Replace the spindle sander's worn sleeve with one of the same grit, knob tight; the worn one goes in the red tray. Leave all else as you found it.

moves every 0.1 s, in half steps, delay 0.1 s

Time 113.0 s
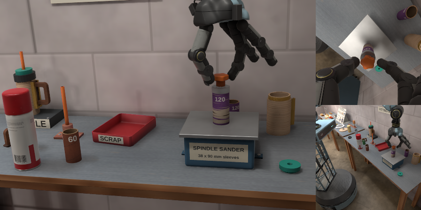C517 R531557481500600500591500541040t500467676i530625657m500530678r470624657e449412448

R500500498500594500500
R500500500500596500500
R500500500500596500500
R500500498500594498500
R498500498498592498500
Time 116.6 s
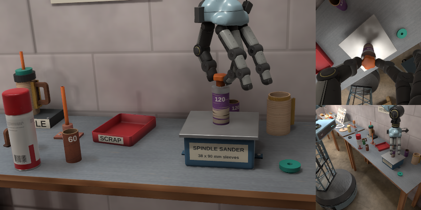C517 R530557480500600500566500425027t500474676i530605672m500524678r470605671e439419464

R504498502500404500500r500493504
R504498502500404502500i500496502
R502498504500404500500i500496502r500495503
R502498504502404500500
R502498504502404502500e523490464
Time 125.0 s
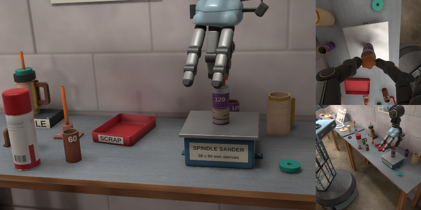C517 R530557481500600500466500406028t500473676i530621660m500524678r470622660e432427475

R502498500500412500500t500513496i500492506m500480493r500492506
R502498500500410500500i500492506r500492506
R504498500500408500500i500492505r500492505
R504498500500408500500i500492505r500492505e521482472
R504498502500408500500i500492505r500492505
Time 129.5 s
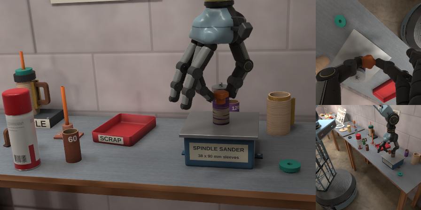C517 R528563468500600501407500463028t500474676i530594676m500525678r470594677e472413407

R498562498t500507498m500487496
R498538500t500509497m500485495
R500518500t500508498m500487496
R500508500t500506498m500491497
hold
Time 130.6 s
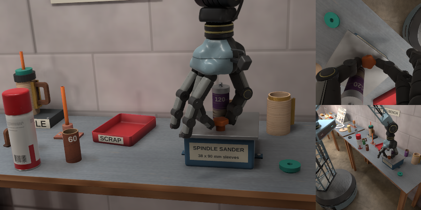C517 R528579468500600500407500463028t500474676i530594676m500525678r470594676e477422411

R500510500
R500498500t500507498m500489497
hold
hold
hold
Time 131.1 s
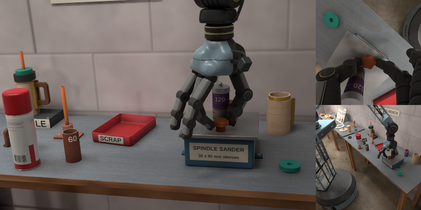C517 R528579468500600500407500463028t500474675i530594676m500525678r470594676e477423411

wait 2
Rt500503499m500494498
Rt500501500m500499500
Rt500499500m500501500
Rt500499500
Rt500499500m500501500
Rt500498500i500502499m500501500r500502499
Rt500495500i500504498m500505500r500504498
Rt500491500i500515492m500508500r500516491
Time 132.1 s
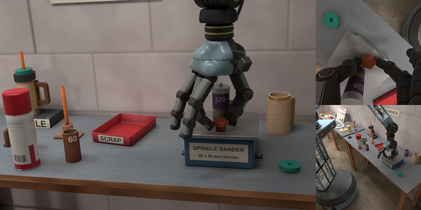C517 R528579468500600500407500463032t500472676i530594676m500527678r470594676e477423411

Rt500490500i500517491m500509500r500520489
Rt500493500i500516490r500517490
Ri500515490r500514490
Ri500512490r500510492
R500492500i500509493r500508494
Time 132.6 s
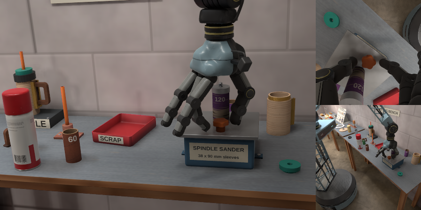C517 R528579468500600500407500463051t500462676i530615664m500536678r470616664e477423411

R500480500
R500460500i500505496
R500436502498500502500i500502498
R501424510498500504500
R504428520i500502498
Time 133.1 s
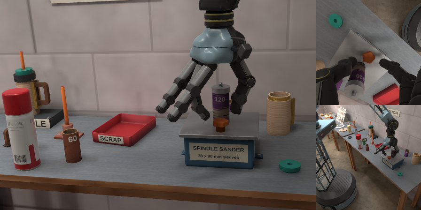C517 R528570468500600500407500463052t500461676i530624658m500537678r470624657e474418409

R505446529500500504500
R506460543
R506482545498500504500r500500499
R506504541
R505522531r500501499
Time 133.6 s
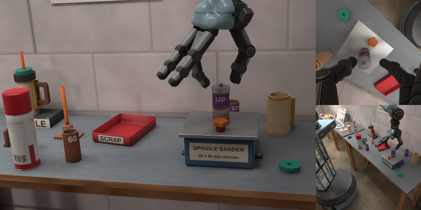C517 R530557477497600499407497463052t500461676i530623659m500537678r470624658e472415411

R503528514r500503497
R500524502r500503497
R500510500r500505496
Rr500503497
hold
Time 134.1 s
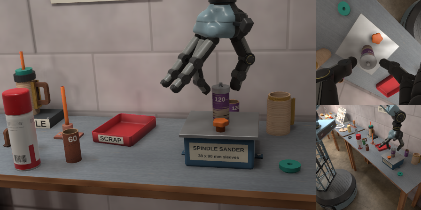C517 R530562481496600498407496463052t500461676i530623659m500537678r470620661e474420414

Rr500504496
Rt500503500i500502498m500496500r500504496
Rt500505500m500495500
Rm500495500
Rt500505500m500495500
Rt500505500m500495500
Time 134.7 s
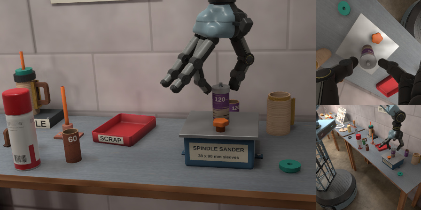C517 R530562481496600499407496463046t500464676i530622659m500533678r470620661e474420414

Rt500505500m500495500
Rt500505500m500495500
Rt500503499i500502498m500495498r500504496
Rt500506498i500499501m500489496r500501499
Rt500509497i500495504m500485495r500497503
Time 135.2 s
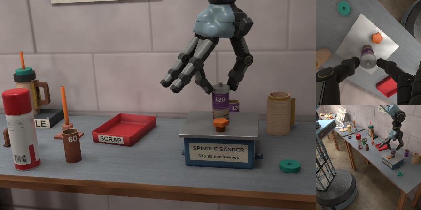C517 R530562481496600499407496463037t500469676i530621660m500529678r470619662e474420414

R500494500i500492506r500494505
R500482500t500510497i500491507m500485496r500493505
R500464498i500492506r500493505
R500448496500502500500i500492505
R505452490i500496502r500495503
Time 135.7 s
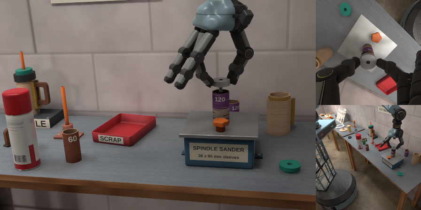C517 R530557481497600499407496463035t500469675i530611668m500528678r470611668e473418413

R514474481500504502500i500497502r500495503
R523506468500506502500i500494503r500495503
R530536455500508500500r500495503
R535556447500508500500
R538564441500510500500i500496502
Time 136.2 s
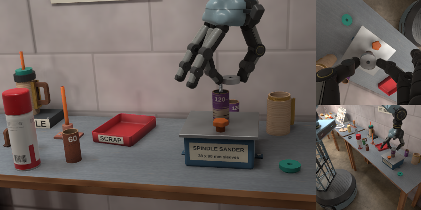C517 R536557472496600499405496468035t500469675i530601673m500528678r470604673e473416409

R535572447500510500500i500495502r500498501
R526574458500508500500
R516570475500506498500
R507560491i500498501r500498500e515532513
R500542498
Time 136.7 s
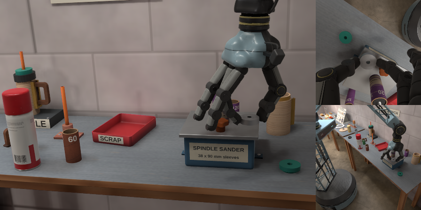C517 R543576461496600499403496475035t500469675i530596676m500528678r470601674e482428405

R498524502r500498501
R500512498r500495502
hold
hold
R500500500
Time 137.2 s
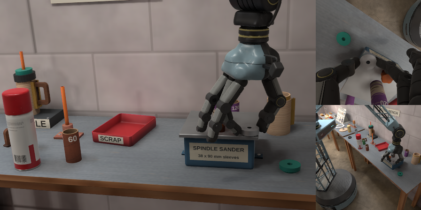C517 R543581462496600499403496475035t500469675i530595676m500528677r470595676e483432407

hold
hold
hold
R500500500
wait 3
Rt500509498m500486496
R500502500500502500500t500504499m500493498
R500504498500506500500t500499500m500500501
R500506498500508500500m500501500
R500504500500506500500
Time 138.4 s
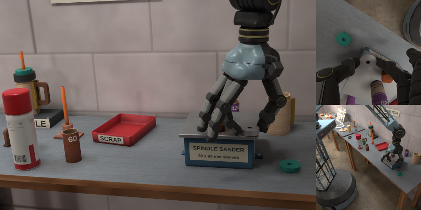C517 R543581462496600499403496477036t500468676i530595676m500528678r470594676e483432407

R498504500500506500500t500500499m500502500
R498504500500506500500t500499500
R498504502500506500500t500495500i500504498m500507501r500504498
R498500502500506500500t500494500i500516491m500509501r500515492
R498490502i500520489m500511501r500517491
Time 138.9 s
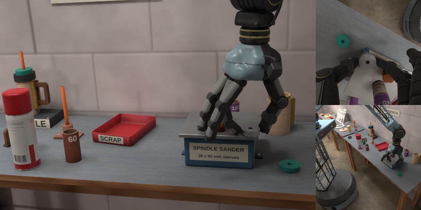C517 R543581461495600499402495483040t500466676i530595676m500529677r470595676e483432408

R498478502t500498500i500519488m500509501r500516490
R497460506500498498500i500515489m500502500r500515490
R493450511i500510492m500498500r500512491
R486454523500496500500m500497500r500509493
R477470534500494500500i500503497r500505496
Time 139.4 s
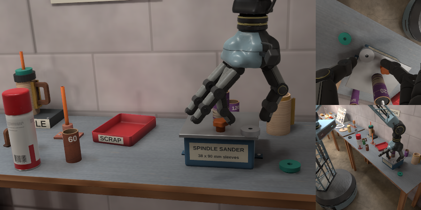C517 R542573463496600499401496484053t500461676i530622660m500538678r470620661e480426407

R465484553500492500500
R456490566500492500500i500501499m500499500
R460494563500494500500i500504496
R467498549500496500500r500501499
R479508528500496500500i500504497
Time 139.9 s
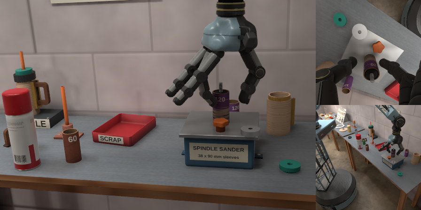C517 R533568477497600499403497477051t500461676i530622659m500536678r470624658e476423414

R491516513
R498514504i500502498
hold
hold
hold
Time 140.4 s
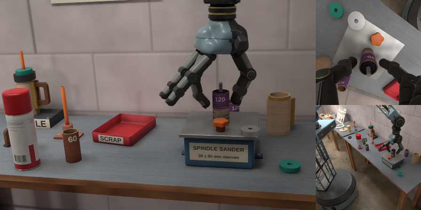C517 R530571481497600499403497476051t500461676i530625656m500536678r470623658e476424417

Rt500501500m500498500
Rt500505500m500495500
hold
Rt500505500m500495500
Rt500505500m500495500
Rt500505500m500495500
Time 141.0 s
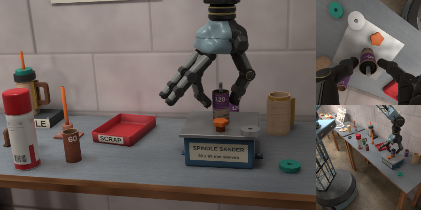C517 R530571481497600499403497476042t500466676i530625656m500531678r470623658e476424417

Rt500504500m500495500
Rt500499500m500495500
Rt500504499i500499501m500494498r500501499
Rt500513496i500494505m500481493r500498502
Rt500522493i500493506m500470487r500494505
Rt500523492i500493506m500468486r500491507
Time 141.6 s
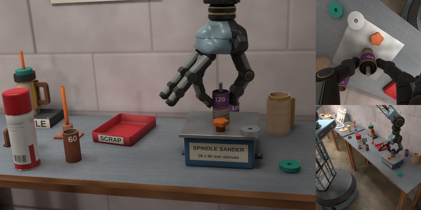C517 R530571481497600499403496476032t500470675i530622659m500525677r470622660e476424417

Rt500523492i500492506m500467486r500491507
R500490500i500492506r500494504
R500478500i500492506r500497502
R500458500i500492505
R500440498i500492505
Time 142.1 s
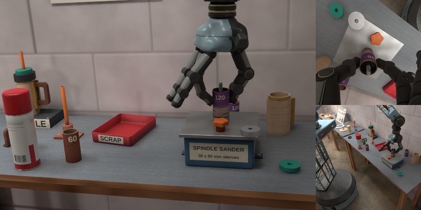C517 R530570481496600499403496476030t500472675i530612667m500525678r470607671e475423417

R500422498i500493504m500466485r500502498
R500416500t500522492i500493504
R502418500
R502424500i500495502
R500440500
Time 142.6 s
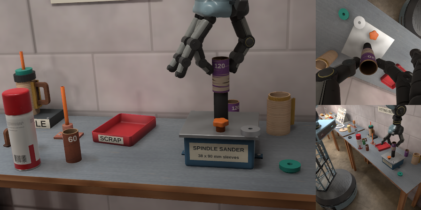C517 R530549481497600499403497476030t500471675i530600674m500525678r470602674e470413413

R498472500500500502500i500497501
R500492500i500496501
hold
hold
hold
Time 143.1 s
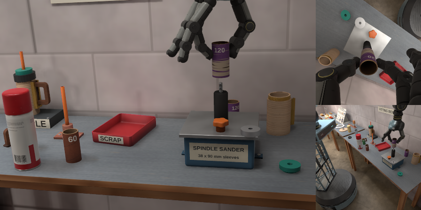C517 R530543481496600499403496476030t500471675i530594676m500525678r470602674e467410411

R489506507
R476512516500498500500
R455522532500496500500
R436530544500494500500e482496539
R421536553500492500500e480496546
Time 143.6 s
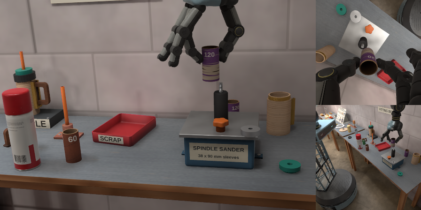C517 R523547486496600499404496474030t500471675i530594676m500525678r470602674e467410413

R414538558500490500500e482502547
R414542558500488500500e484506547
R416542559500488500500e483510549
R414540558500488500500e483512551
R414540558500488500500
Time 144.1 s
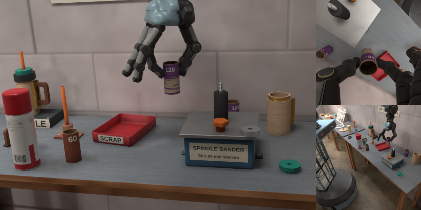C517 R500558502497600499407496464030t500471675i530594676m500525678r470602674e462410427

R416540559500488500500
R416540559500488500500
R414540558500488500500
R416542557500490500500
R433552546502492500500
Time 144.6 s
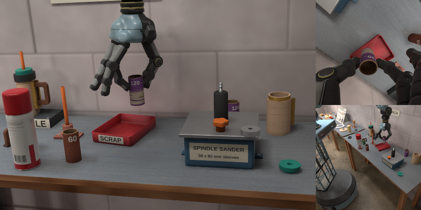C517 R477569518497600498411496454030t500471675i530594676m500525678r470602674e456415442

R453558534502494500500
R474550516
R491534505500498500500
R498518498
hold
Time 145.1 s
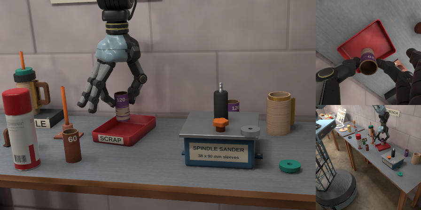C517 R468581524497600498413496450030t500471675i530594676m500525678r470602674e454423453

hold
R502498500
R502500500t500520493m500468486r500506496
R500504500t500518494m500471488
R500508500t500517495m500473490
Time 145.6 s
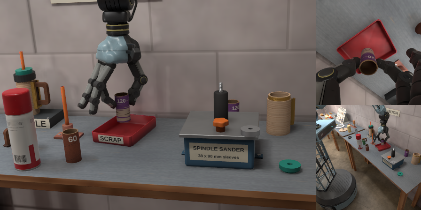C517 R468582524497600498413496450031t500471675i530594676m500525678r470602674e455424453

R500512500t500516495m500475490
R500512500t500515495m500476491
R500510500t500514495m500477491
R500510500m500478492
R500510498t500514496
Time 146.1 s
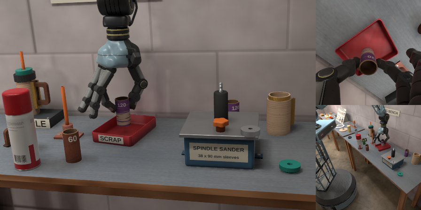C517 R468585524497600498413496450031t500471676i530594676m500525678r470603674e455426454

R500510500m500479492
R500510500
R500510500t500513496
R500512500
R500512500
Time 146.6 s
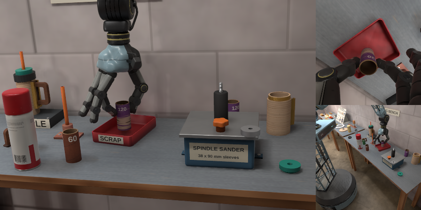C517 R468588524497600498413496450031t500471676i530594676m500525678r470603674e456428455

R500510500
R500510500
R500510500
R500510500
R500510498
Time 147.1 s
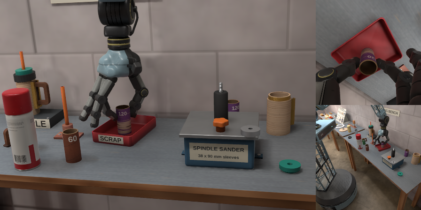C517 R468591524497600498413496450031t500471676i530594676m500525678r470603674e456430457

R500498498
hold
hold
R500500500
hold
hold
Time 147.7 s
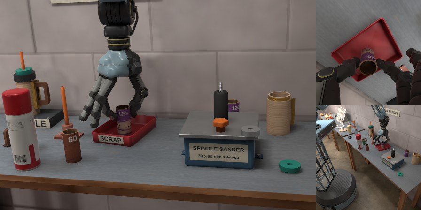C517 R468591524497600498413496450031t500471675i530594676m500525677r470603674e456430457

Rt500507498m500489497r500503498
Rt500501500m500499500r500501500
Rt500499500m500501500
hold
Rt500499500
Rt500499500i500502499m500501500
Rt500495500i500507497m500505500r500505497
Rt500490500i500515492m500510500r500513491
Rt500492500i500522488r500515489
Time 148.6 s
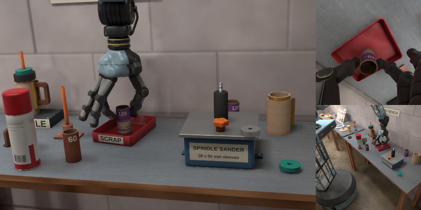C517 R468591524497600498413496450038t500468676i530596675m500529678r470604673e456430457

Rt500496500i500517489m500505500r500510493
Ri500513490m500501500
Ri500508493r500505496
R500492500i500507494r500507494
R500480500r500507494
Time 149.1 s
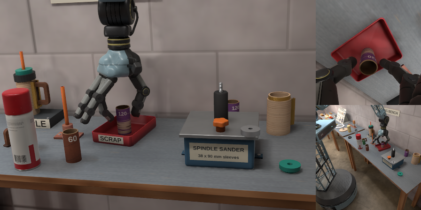C517 R468591524497600498413496450053t500461676i530620660m500537678r470618663e456430457

R500458500502500500500
R504434498502502502500i500501499
R520430498504506502500
R546446500504508502500
R574470501506510505500
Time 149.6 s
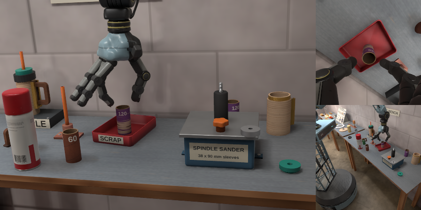C517 R470578524496600500412497452053t500461676i530624657m500537678r470624657e456422450

R598488501508514505500
R610496500510518505500
R612496500512518505500
R614496501514518505500
R612496500514518503500
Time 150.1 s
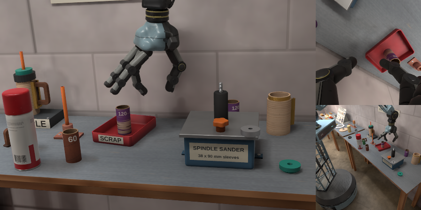C517 R496574525493599508407496464053t500461676i530624657m500537678r470624657e468428439

R612498500514520503500
R610496502512520501500
R612496500512518501500
R610498500512516501500
R596508501510512501500
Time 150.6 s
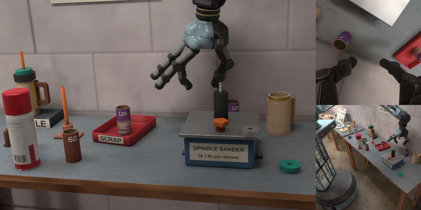C517 R527572525492598520402496481053t500461676i530624657m500537678r470625657e480442430

R574524503508510499500
R546534502
R520534500504504498500
R504526498
R500512498
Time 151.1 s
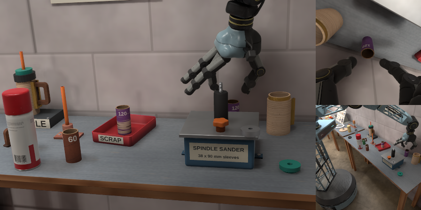C517 R544578526492596527401495488053t500461676i530624657m500537678r470624657e486456428

hold
hold
R498512502
R498526504
R498540504
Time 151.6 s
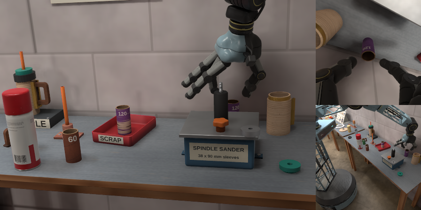C517 R544581525493596527401496489053t500461676i530624657m500537678r470624657e486457428

R500542502
R498538502
R500528502
R500514500
hold
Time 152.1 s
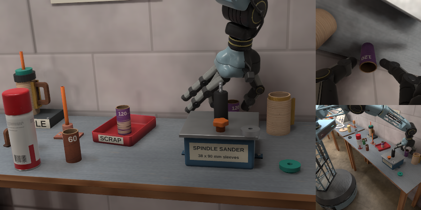C517 R544591526493596527401496489053t500461676i530624657m500537678r470624657e487464430

hold
hold
Rt500503500m500497500
Rt500505500m500495500
Rt500505500m500495500
Rt500505500m500495500
